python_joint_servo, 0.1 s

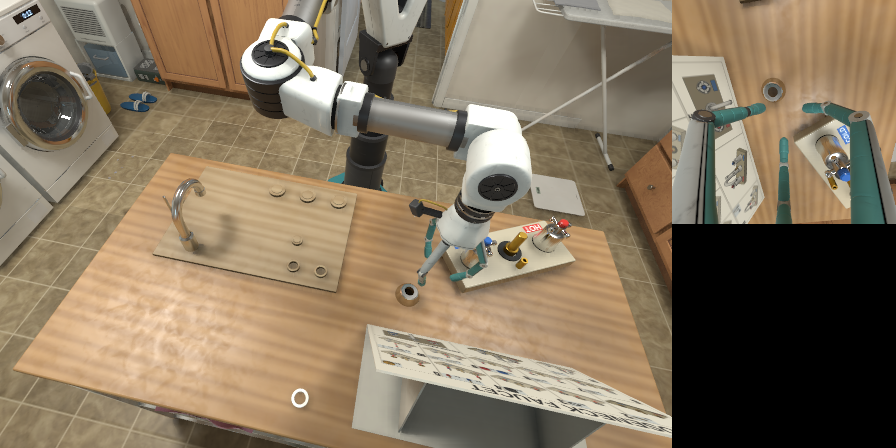R joints 71 51 -75 94 78 -91 -56, 612 -323 98, 0 0 -100, -13 99 0, 64, tips 0 -39 199, 33 19 199, -34 19 200. Torso joints 427. Base. Camera 756 -696 698, -47 35 -81, 55 84 5
arm.servo_j([1.239, 0.886, -1.305, 1.639, 1.355, -1.584, -0.979])
arm.gripper.move(0.064)
arm.move_thumb(0.000, -0.039, 0.199)
arm.move_index(0.033, 0.019, 0.199)
arm.move_middle(-0.034, 0.019, 0.200)
torso.move(0.427)
base.move(0.000, 0.000, 0.000)

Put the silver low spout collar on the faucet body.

arm.servo_j([1.180, 0.922, -1.317, 1.605, 1.325, -1.512, -1.043])
arm.move_index(0.034, 0.019, 0.199)
